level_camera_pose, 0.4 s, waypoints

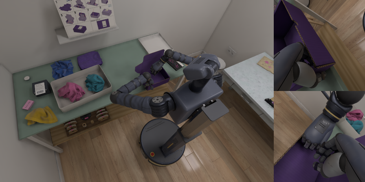R 238 1075 862, -4 100 4, -82 -1 -58, 5, tips 15 37 124, 22 57 126, 4 56 125, -12 56 122, -28 58 109. L 160 1172 782, -36 93 6, -84 -29 -46, 8, tips 15 -36 123, 21 -59 125, 4 -59 125, -13 -57 122, -28 -57 109. Base. Camera 2001, 5 85 53, 100 -6 0
R559769465496600504418499442005t500500500i500500500m500500500r500500500l500500500 L540793445464593506416471454008t500500500i500500500m500500500r500500500l500500500 B500500500

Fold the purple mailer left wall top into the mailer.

R575765473498600503410499456020t500492500i500507500m500508500r500508500l500508500 L520793453464593509413470461000t500495499i500501500m500501500r500502499
